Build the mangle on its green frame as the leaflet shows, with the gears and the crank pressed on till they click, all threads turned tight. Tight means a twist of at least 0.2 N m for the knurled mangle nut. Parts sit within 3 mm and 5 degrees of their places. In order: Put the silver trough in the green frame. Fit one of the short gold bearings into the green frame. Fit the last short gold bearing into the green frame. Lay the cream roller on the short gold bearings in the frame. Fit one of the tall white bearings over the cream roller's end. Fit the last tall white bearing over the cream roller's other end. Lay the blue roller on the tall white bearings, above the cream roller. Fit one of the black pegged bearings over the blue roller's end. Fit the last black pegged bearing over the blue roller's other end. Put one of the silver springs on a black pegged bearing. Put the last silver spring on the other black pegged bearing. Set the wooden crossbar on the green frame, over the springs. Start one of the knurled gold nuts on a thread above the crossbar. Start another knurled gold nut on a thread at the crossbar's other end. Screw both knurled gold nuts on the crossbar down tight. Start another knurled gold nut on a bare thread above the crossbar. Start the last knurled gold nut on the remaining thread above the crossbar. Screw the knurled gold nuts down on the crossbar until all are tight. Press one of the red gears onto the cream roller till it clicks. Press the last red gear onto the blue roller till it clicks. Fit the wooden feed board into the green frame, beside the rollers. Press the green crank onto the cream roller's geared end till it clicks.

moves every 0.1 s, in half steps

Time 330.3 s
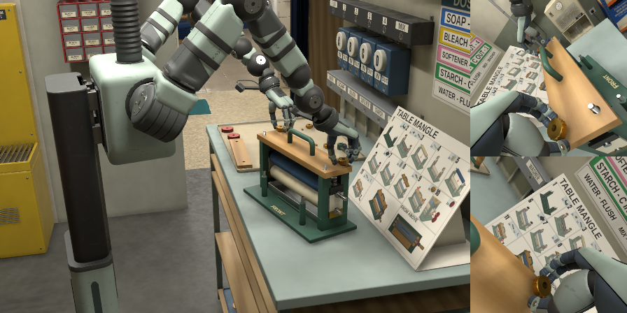C522 R563636579502600498594499534026t513519604i520558605m505558605r492533555e504532548 L529636645502600494432505573026t513481604i520442605m505442605r492466556e460545682

Ri500496500m501500500 Lt500497500i500503500m500505500
Rt500503501i500501500m500501500 Lt500497500i500500499m500505500
Rt500503501i500501500 Lt500501500i500502499m500501500
Rt500504500 Lt500493499i499506499m500503499r500500499
Rt500505500 Lt501485496i499510498m500506497r500500497
Rt500504499i500498499m500498499 Lt501483495i499511497m499508496
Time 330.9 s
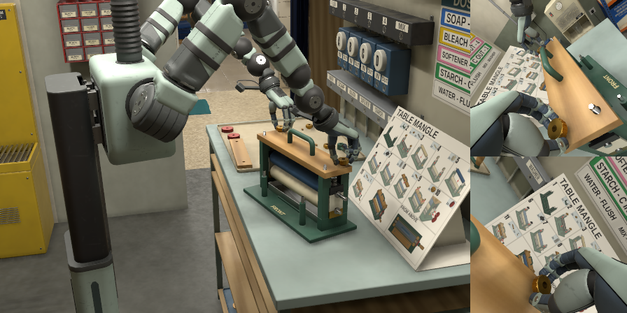C522 R563636579502600498594499534022t513524605i520558605m505559606r492533555e504532548 L529636645502600494432505573020t513478604i520445605m505447605r492466554e460545682

Rt501511497i499494499m500494498r500500499
Rt502518494i499490498m500490497r500500497 Lt501484496i498512497m500509497r500500498
R499500498t502521492i499489497m500489496 Lt501485496i498511497m500507498r500500498
R499500498501510502500t502521492i499489497m500489496 L500502500500502500500r500500498
R499502498499522503500t501522492r500500498 L498502501501506502500t501484495m500507497r500500498
R500502500498530501500i498489497r500500498 L498502501501510502500t501482495i498512497m500507497r500500498
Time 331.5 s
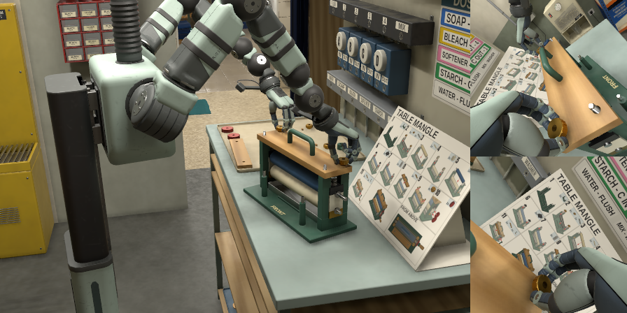C522 R563636579501600498596500529018t513526604i521556605m505557605r492534552e503532550 L529636645501600494433505574019t513478604i521445606m505448605r492466551e461545682

R500502500500530500500t502523491m499488496r500500498 L500504500500510500500t501480494i498513496m500508497r500500498
R501502497500522500500r500500498 Lt501478492i497515495m500509496r500499498
Rr500501498 L500502500502502499500
Rt505524491r500501498
Lr500499499
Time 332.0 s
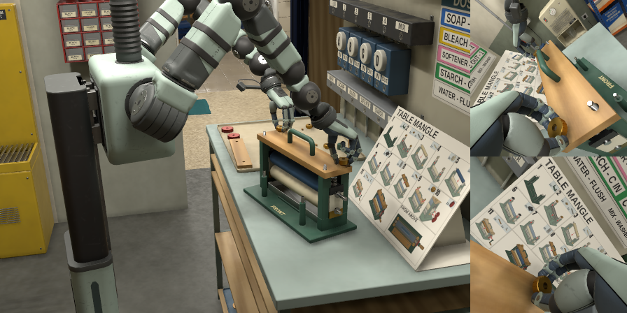C522 R563636579500600497599500511018t511525604i520555605m505557605r492534549e502532555 L529636646501600495437504577018t514477604i520445606m505448605r492465548e461546682

Rt506526489i498489496m499487494r500501499 Lt500477491i497516494m500510495
R499502496500508500500t507533483i497485494m499483492r500501499 L497504499500508500500t501469486i497520492m499514493
R499502496500518500500t507534482 L497504499500518500500t501468485i497521491r500499500
R499502498500522500500t506535482i497483494m500482492r500501499 L497502499500524500500
R499502498500522500500 L499502498500524500500
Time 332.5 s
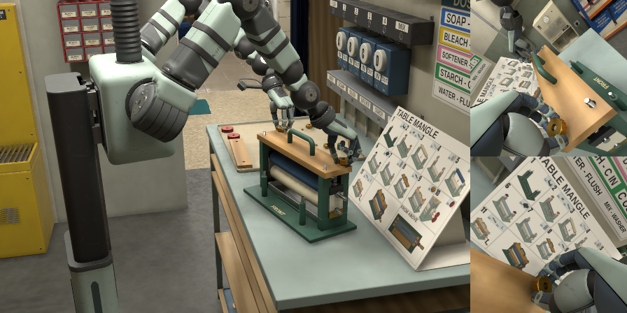C522 R563636580500600497600500501017t512526604i520554605m505556605r492536547e501533557 L529636646500600494445505583016t515476604i521445605m503449604r492464547e462547682

R499502496500516500500 L499502496500516500500
R499502496
hold
Rt509535482i497484494
R499502496498502501500
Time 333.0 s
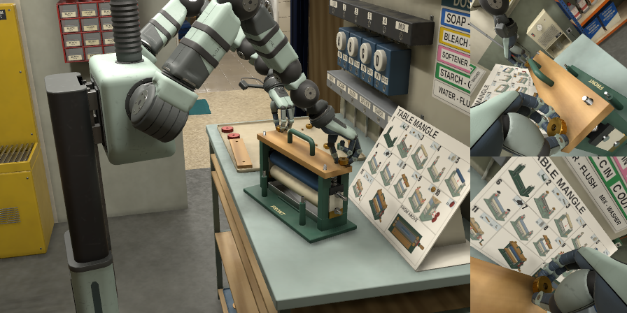C522 R564636580500600497600500494017t511526604i520554605m506557605r491536547e501533559 L529636646500600494451505587016t515476604i521446605m503449604r492464547e463547681

R499502496498508501500 L499502498500510500500
R499502496500518500500 L499502498500518500500t499469485
R499502496500524500500 L497502497500524500500
R499502496500524500500 L497502497500524500500
R499502496500516500500 L497502497500516500500
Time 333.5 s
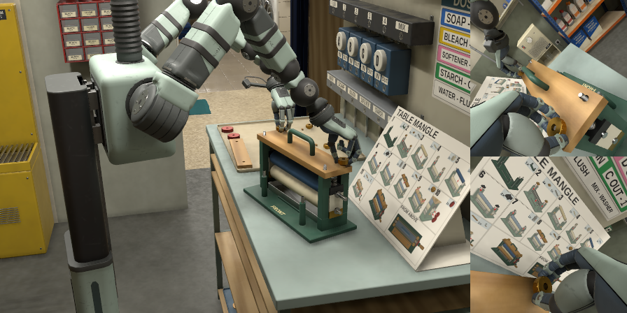C522 R564636580500600497598500478017t510526604i520553605m506557605r491536547e500534563 L529636646499600494466505594016t515476604i521445605m503449604r492464547e466549680

Rt511535482
hold
Lt497469485i495521491m502513494
L497502497502502499500
R499502496500506500500 L497502497502510499500
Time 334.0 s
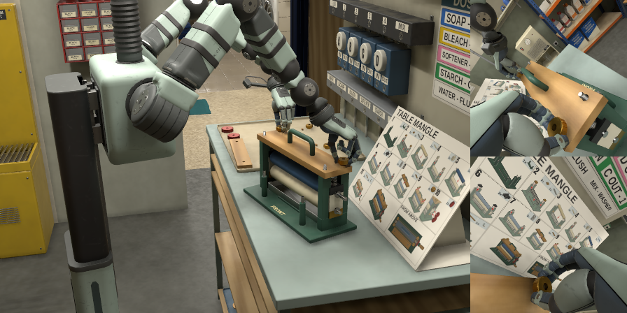C522 R564636580500600497597500477017t512526604i520553605m506557605r491536547e500535564 L529636645499600495467505594017t515477604i516444605m505449605r492464547e466549680

R499502496500514500500 L495502497501520502500m500512494
R499502496500518500500 L495502497501524502500
R497502497500516500500 L493504498501524502500t500468485i502524491m499513495
R497502497500512500500 L491502499500518500500t506472488
Rt510536481i498485494
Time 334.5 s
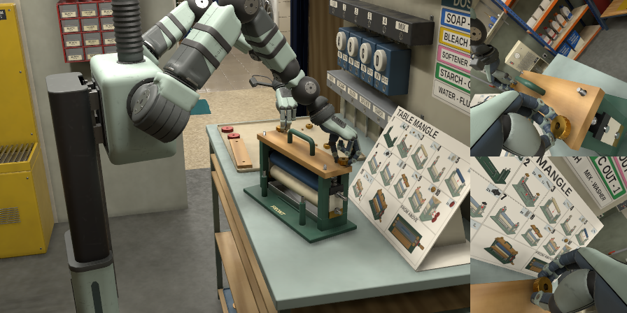C522 R564636580499600497594500465017t512525605i520552605m506556605r491536547e500536566 L531636645499600495484505599000t504463599i522448605m505455603r492464547e470551678

Lt511479490i496521492m499511494
Lt512479490i494521492m499513493
Li494519493
Lt511487494i498516494m498508495r500500501
Lt507508503i501502498m499496499r500501504
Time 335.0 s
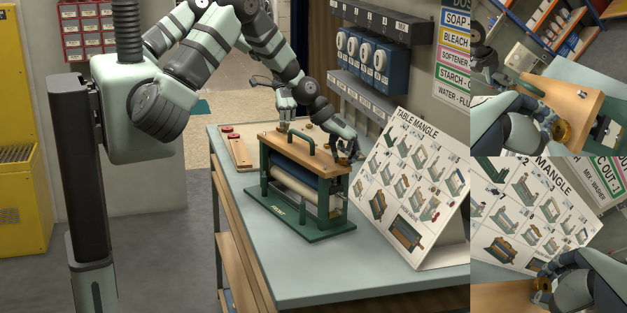C522 R564636580499600498594500465016t513525605i521552605m507556605r491536547e500536566 L530636644499600495484505599000t505458598i521450606m507453604r492464548e470551678

Lt504524506i499489500m500486501r500502506
Lt504528507i500486500m500484501r500501505
Lt507533507i500487500m499488501r500501504
Lt509537507i500494500m499494500r500501503
Lt512540505i500499500
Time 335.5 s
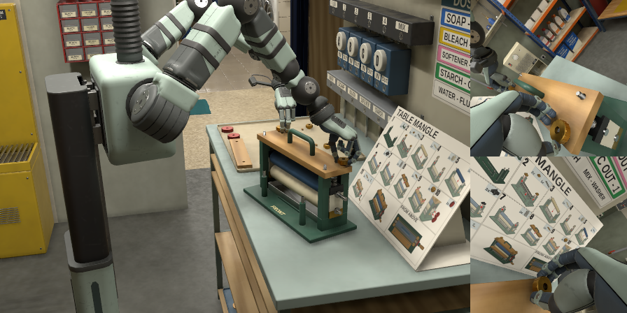C522 R564636580499600497594500465016t513525605i521552605m507556605r491536547e500536566 L529636645497600495485504599035t507484604i520435605m505437605r492466555e470551678

Rt510537480m498482492 Lt518531501i500501500
Lt505501500
Lt499488500
Lt496485501
Rm497480491 Lt497491500
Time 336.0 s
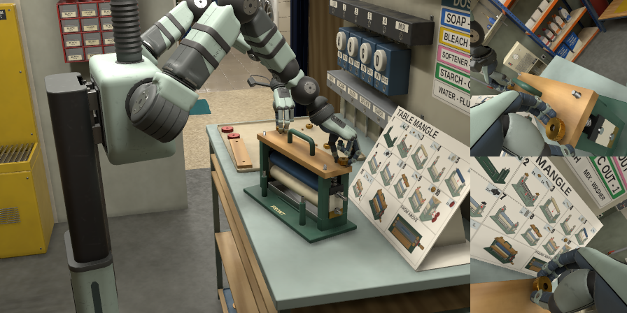C522 R564636580499600497594500465016t513526604i521553605m507557605r491536547e500536566 L529636646498600495484505599039t514488605i520436605m505436605r492467555e469551678

hold
Lt499498500
Rm502482492 L499500498500498500500
Rt508535481i496484494m503486494 L501502497
L502502499
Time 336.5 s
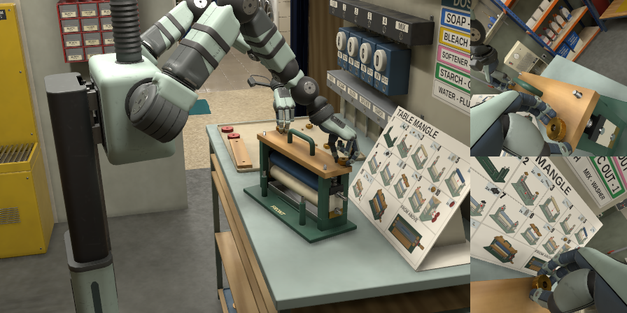C522 R563636579499600497594500465015t516527604i522554605m503555605r491536547e500536566 L529636645498600495483505599036t513485605i520436605m505436605r492467555e470551678

Ri495483493m501484492
hold
hold
R499502498500514500500
R499502498500526500500
R499502498500520500500t506534481
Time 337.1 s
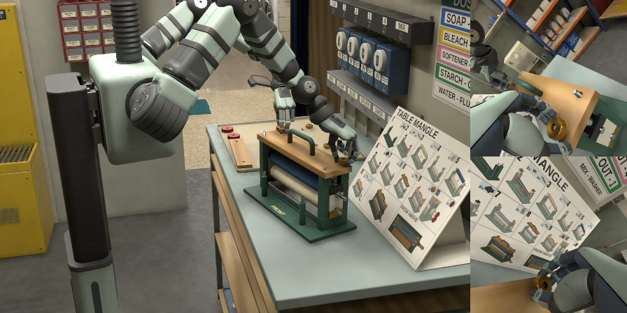C522 R564636580499600497590500457016t514527604i521554605m503555605r491536547e500537568 L529636646498600495483505599036t513485605i520436605m505436605r492467555e470551678

hold
hold
R499502496500514500500
R499502498500522500500
R499502496500516500500
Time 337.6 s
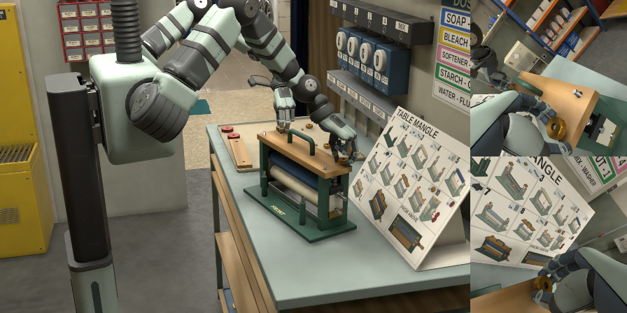C522 R564636580499600497586500448016t511527604i521554605m503556605r491536547e501538570 L529636646498600495483505599036t513485605i520436605m505436605r492467555e470551678

R499502496500508500500
hold
hold
R499502496500512500500
R499502496501520502500
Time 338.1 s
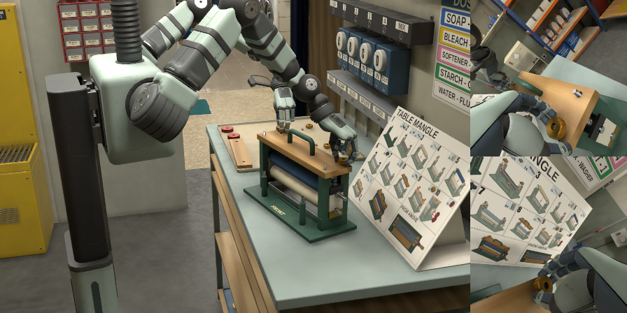C522 R564636580499600497583499444016t510527604i521554605m503557605r491536547e501539571 L529636646498600495483505599036t513485605i520436605m505436605r492467555e470551678

R499502496501516502500
R499502496500508500500t512534482m502480491
hold
hold
hold
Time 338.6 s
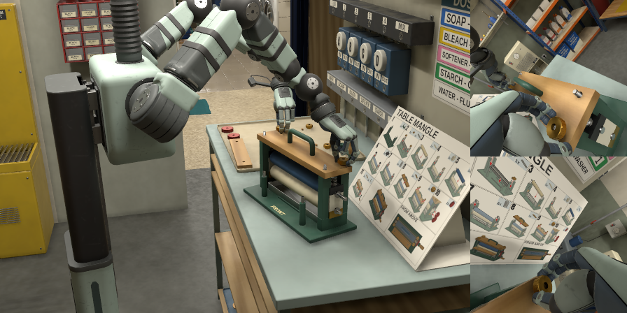C522 R564636580498600497579500438016t510526604i521554605m507557605r491536547e501540571 L529636646498600495483505599036t513485605i520436605m505436605r492467555e470551678

Rt513535481i496483493
Rt507519493i497491497m498489496
Rt499500500i499500500m500499500
Rt499500500i499501500m500501500
Rt501500500
Rt501500500i500501500m501501500
Rt501500500i500501500
Rt502496500i500505500m501504500
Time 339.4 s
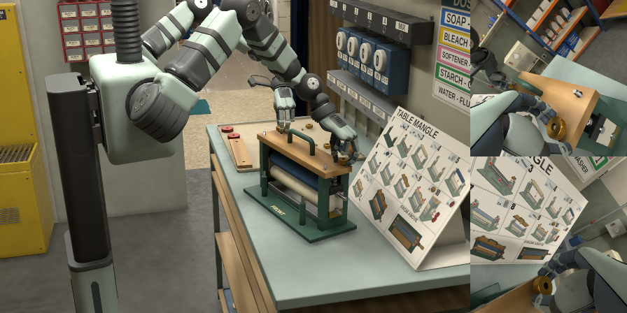C522 R564636580498600497578500438022t509524605i522556605m507560606r491536547e501540571 L529636646498600495483505599036t513485605i520436605m505436605r492467555e470551678

Rt503489499i500510500m500508499r500499504
Rt503489499i499512500m499508499r500498505
Rt502494500i498506501m498504500r500498506
Ri498500500m499499500r500499504
Rt500501500i499496500m499497500r500500503
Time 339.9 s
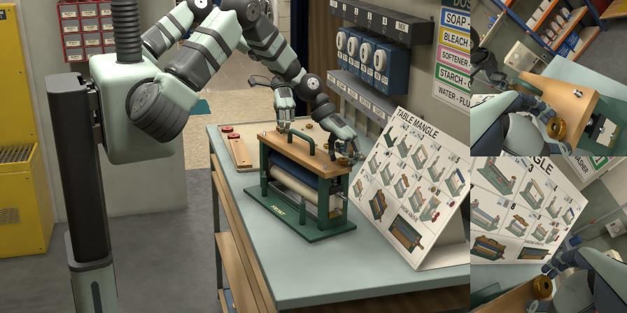C522 R564636580498600498578500438040t512514604i520566605m506567605r492534554e501540571 L529636646498600495483505599036t513485605i520436605m505436605r492467555e470551678

R497500499500492500500t500501500m500496500r500500502 L497500499500494500500
R497500497500478500500 L497500499500486500500
R497500497500468500500 L497500499500482500500
R497500497500466500500 L497502499500480500500
R499502496500464500500 L497502499500480500500
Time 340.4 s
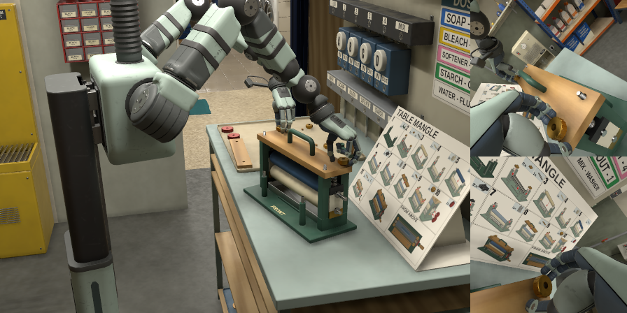C522 R564636580499600497591500458036t513515604i520563605m506563605r492534555e500537568 L529636645498600495470505595036t513485605i520436605m505436605r492467555e468550679

R499502496500464500500 L497500499499480498500
R499502496502464499500 L497500499499480498500
R497500497502464499500 L497500499500480500500
R497500497499472498500 L497500499500484500500
hold
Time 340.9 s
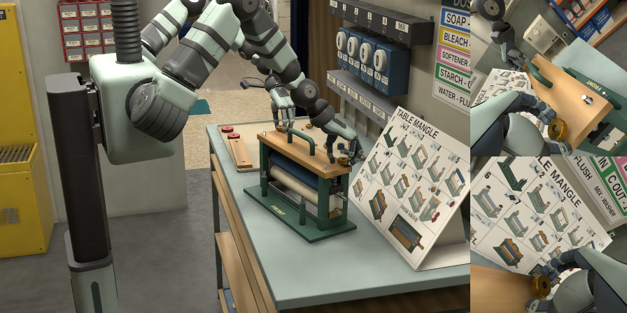C522 R564636579500600497599500486036t513515604i520563605m506563605r492534555e501534562 L529636645500600494455505589036t513485605i520436605m505436605r492467555e464548681

L498502501
hold
hold
hold
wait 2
R500502500
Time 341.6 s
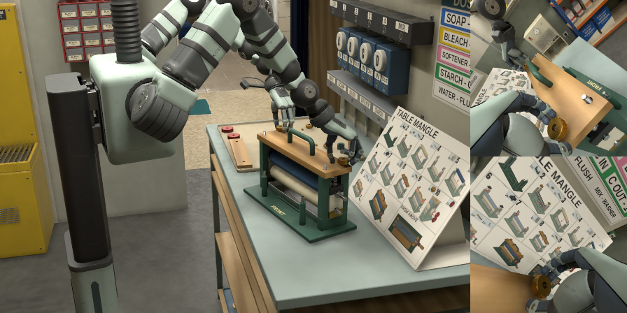C522 R564636579500600497599500486036t513515604i520563605m506563605r492534555e501534561 L529636645500600494455505589036t513485605i520436605m505436605r492467555e464548681

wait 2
R497500499
Rt500501500i500499500m500498500 Lt500498500i500502500m500502500
Rt500504500i500495500m500495500 Lt500495500i500505500m500505500
Li500505500
Rt500504500i500495500m500495500 Lt500495500i500505500m500505500
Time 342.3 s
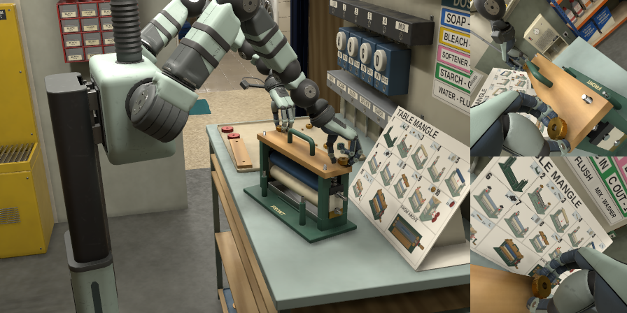C522 R564636579500600497599500486029t513518604i520559605m506559605r492534555e501534562 L529636645500600494455505589028t513481605i520441605m505441605r492467555e464548681

Rt500504500i500495500m500495500 Lt500495500i500505500m500505500
Rt500504500i500495500m500495500 Lt500495500i500505500m500505500
Rt500504500i500495500m500495500 Lt499500500i500501500m500505500
Rt500504500i499500500m500500499 Lm500505500
Ri499498499m500497498 Lt500498499i500502499m500501500
Rt501512497i499493498m499493497r500500498 Lt501488497i499507498m500503498r500500499
Rt502520493i499488496m499488495 Lt501482495i499510498m500505497r500500497
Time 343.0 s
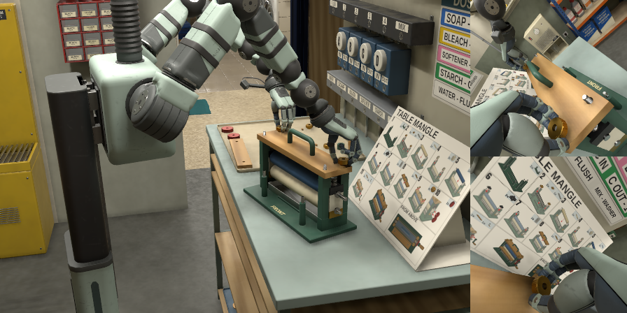C522 R564636579500600497599500486020t513522604i520555605m506555605r492534555e501534562 L529636645500600494455505589021t513479605i520444605m505447605r492467555e464548681

Rt502522492i498488496m499487495r500500498 Lt501481495i499510498m499507497
Rt501519494i498489497m500489496r500500498
R497500499500504500500t500515496i499491498m500490497r500500498 L497500499500506500500t501481494i498511496m500507497r500500498
R496500499502510499500r500500498 L497500497500512500500t502479493i498513496m500507497r500500498
Rr500500498 Lt502478492m500508496r500500498
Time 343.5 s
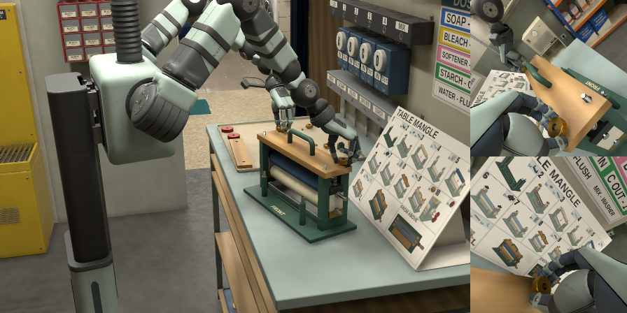C522 R564636579500600497598499482019t513523604i520554605m506555605r492534551e501534562 L529636646499600494458505591018t513477604i520444605m505448604r492466551e465548681

Rt501517495i498491497r500500498 Lt502476491i498514495r500500498
Rt502519494i498490497m499489496r500500498 Lr500500498
Rt502521492i498489496m499487495r500501498 Lr500500498
R496500499500502500500t503526489i498486495m499485493 L497500499500502500500t502473489i497516495m500510496r500499498
R496500499500510500500t504532485i497483493m499482491r500501499 L497500499500510500500t503467485i497519493m500513494
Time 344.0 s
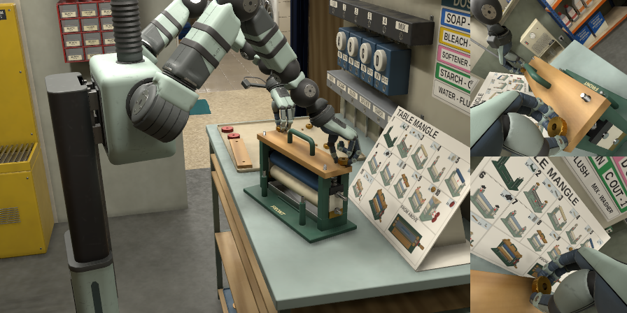C522 R564636579500600497598499480017t513524604i521553605m505555606r492535548e500534562 L529636646499600494460505592017t513476604i520444605m505449604r492466548e465548680

R497500499500518500500m499481491r500501499 L497500497500520500500t504466484i497520493
R497500499500522500500 L497500497500524500500t504466483i497521492m499515493r500499499
R497500497500522500500t505532485i497483493r500501499 L495500497500522500500
R496500495500516500500 L495500497500514500500
R496500495
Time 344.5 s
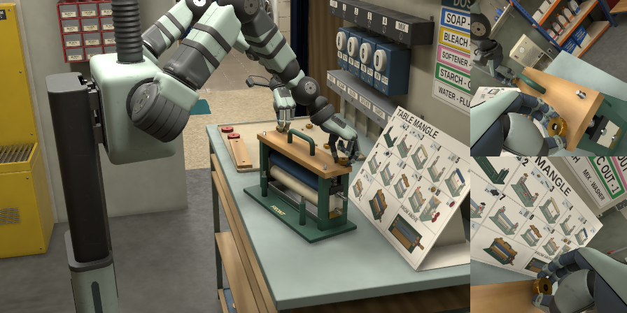C522 R564636580500600498594499465017t509524604i520552605m503555606r492536547e500536566 L529636646498600494476505597016t512475604i522445605m506448605r492465547e468550679

hold
Rt509532484m501480490
L495500497500502500500t507466483i495521492r499499500
R497500497500510500500 L495500497500508500500
R497500499501520502500 L496502499500514500500
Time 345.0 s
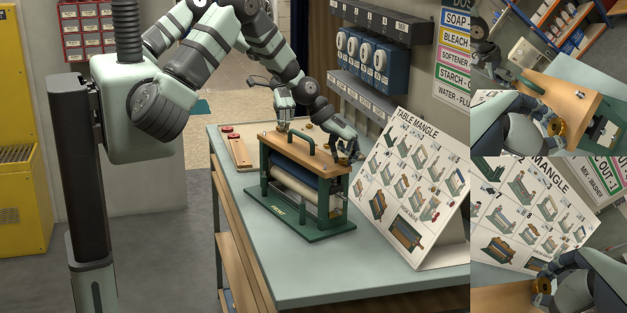C522 R564636579500600497592499460017t510524604i521551605m508555605r492536547e500536567 L529636646498600494480505598017t512476604i519444605m506448605r491464547e468550679

R498500501501524502500 L497502499500516500500
R498500501500522500500 L497500497500514500500
R496500499500514500500t511533484i496486494 L495500497500510500500
R496500499
hold
Rt514533484
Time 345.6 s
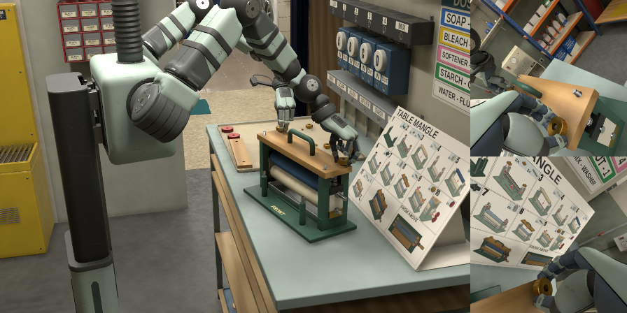C522 R564636580499600498586500449016t508524604i519551605m509555605r492536547e501538569 L529636645497600494488505599017t514476604i519444606m505449604r491464547e470552678

R495500497500502500500
R497500499500512500500 L495502497500510500500
R497500499500520500500 L495502497500518500500
R497500499500516500500t513534483m496479489 L495502497500516500500
hold
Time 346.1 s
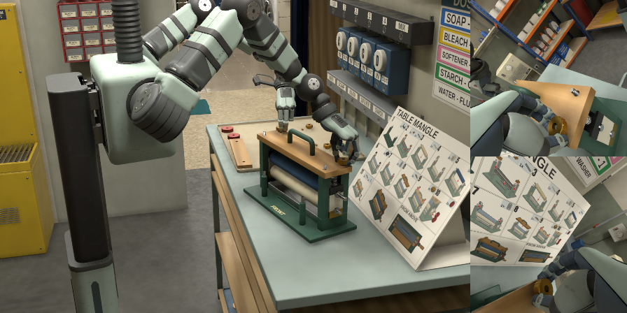C522 R565636580499600498581500441016t509524604i519550604m504555606r492536547e501540571 L530636645497600495498505600017t515476604i518444606m505450604r491464547e472553677

Lt502465483m499513493
Rt513534483m503481491
Ri498485494m505484493
hold
Rm502482491
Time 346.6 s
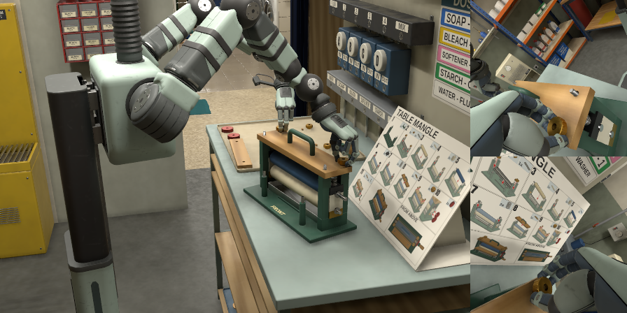C522 R564636580498600498581500441016t512524604i520552605m503554606r492536547e501540571 L529636645497600495498505600017t514476604i518444606m504450604r491464547e472553677

R499498498 Lt502466483m500512494
hold
Rt509533483i497483493m499481490
hold
Lt501466483
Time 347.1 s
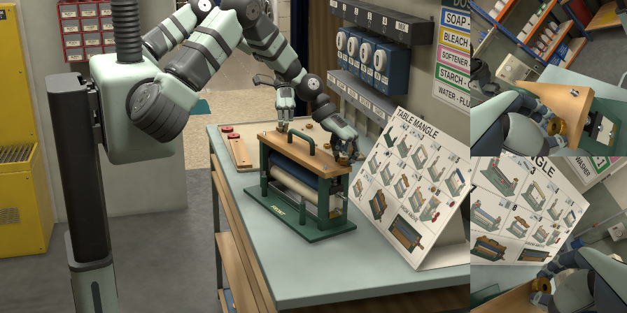C522 R564636579498600497581500441017t513523604i521551605m510555605r492536547e501540571 L529636645497600495498505600016t514476604i518444606m504450604r491464547e472553677

R498498501500506500500i496485493m494479489 L497502499500506500500
R498498501500516500500 L497502499500516500500
R497500499500518500500 L497502499500518500500
hold
Rt511534483i497486494m500481490 L493500498t508471486i499523491
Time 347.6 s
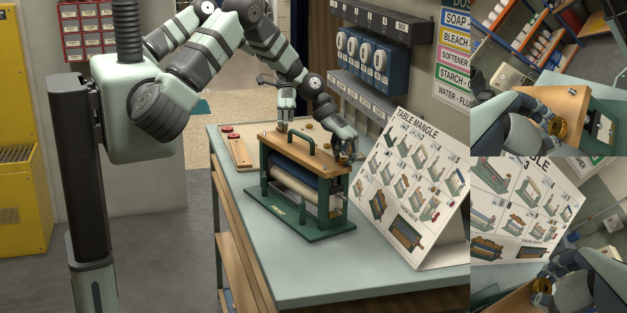C522 R564636580498600498575500434016t512523604i521551604m504554605r492536547e502541572 L530636645496600495507506600011t506471602i519444606m504452604r491464547e474555676

R497498497499504498500
hold
R497498499 L492500502t512472487i492520492
Lt507485495i494510497m500505498
Lt501500500i500499500m500501500
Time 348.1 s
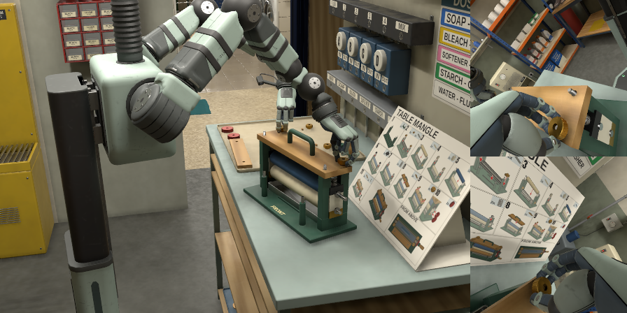C522 R564636579498600497575499433017t512523604i522551604m505554605r492536547e502541572 L530636645496600495507506600010t505471602i523445606m504452604r491464547e474555676

Lt500501500i501500500m500500499
Li501500500m500500499
Li500500499m500500499
Lt501500500i501500500m500499500
Lt502505500i501496499m500495500
Lt506510501i500492499m501489501r500501504
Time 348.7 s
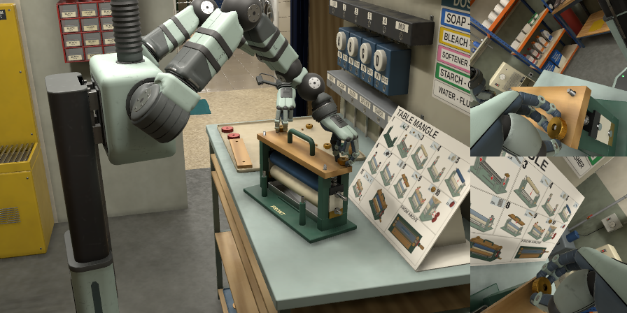C522 R564636579498600497575499434017t512523604i522551604m505555605r492536547e502541572 L529636645496600495507506600018t505476603i526442605m503447604r491464547e474555676

Lt508514502i498492500m501485501r501502505
Lt506509501i496495500m502489501r501502506
Lt503504501m501496501r500501504
Lt501500500i496500500r500500503
Rt512534483i496485494 Lr500500502
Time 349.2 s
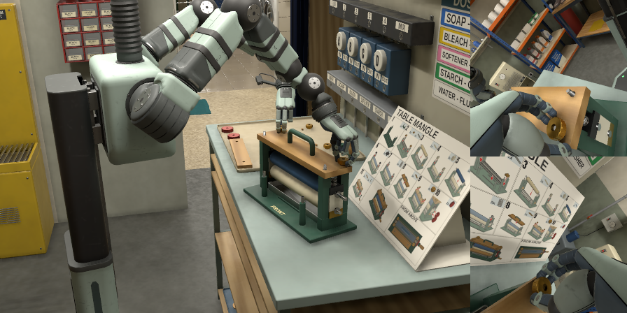C522 R564636579498600497575499434017t512524604i522551605m505555605r492536547e502541572 L529636645496600495507505600037t512486604i521436605m505436605r492466554e474555676

L497502499502498499500m500501500
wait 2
L499500498
hold
Ri495484493
R497498499500506500500
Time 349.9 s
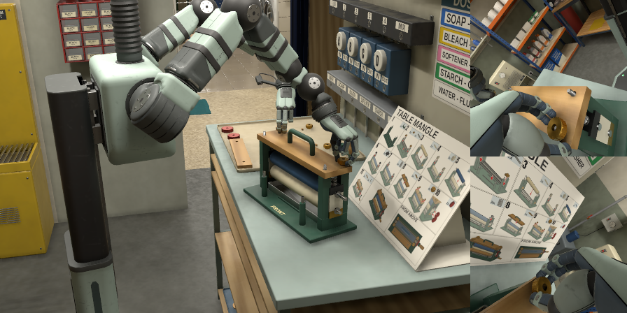C522 R564636579498600497575499434017t513523604i522551605m505555605r492536547e502541572 L529636645496600496506505600037t512485604i520436605m505436605r492466555e474554675

R497498499500516500500
R497500499500520500500
hold
hold
Rt511527489i497488495m499484493
Rt504510498i499496499m500494498
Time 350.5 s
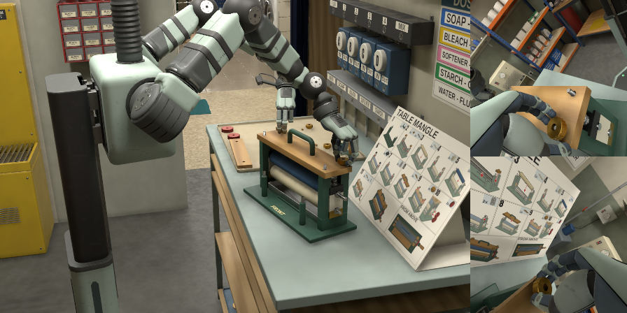C522 R564636580498600497569499427017t511523604i521551605m505555605r492536547e502543574 L529636645496600496506505600037t512485604i520436605m505436605r492466555e474554675

Rt500499500i500501500m501500500
Rm500501500
Rt501500500i499501500
Rt501500500i499501500m500500499
R497500497t501498500i500503500m500502500
Rt502494500i500508500m500506500r500499502
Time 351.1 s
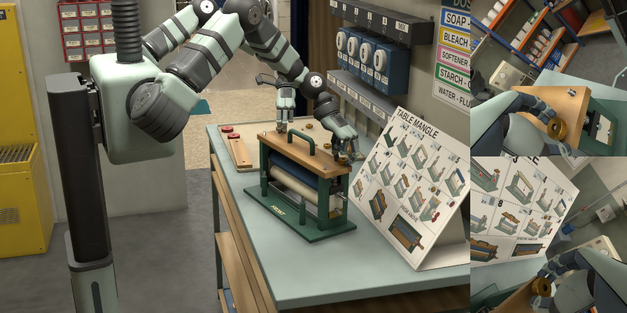C522 R564636579498600497568499427023t510521604i521555605m505558606r492536547e502543574 L529636645496600496506505600037t512485604i520436605m505436605r492466555e474554675

Rt503492500i500511500m500508500r500499504
Rt502495500i499508500m500505499r500499504
Rt501498500i499503500m500501499r500499505
Ri499500500r500499504
Rt500501500r500499504
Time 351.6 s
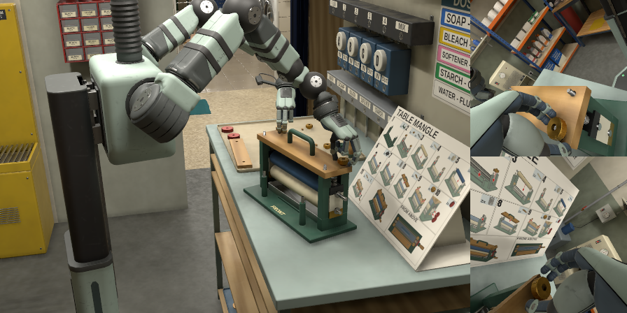C522 R564636579498600497568499427037t513514604i521564605m505564605r492534553e502543573 L529636645496600496506505600037t512485604i520436605m505436605r492466555e474554675

R496502499
hold
R496500499500498500500
hold
hold
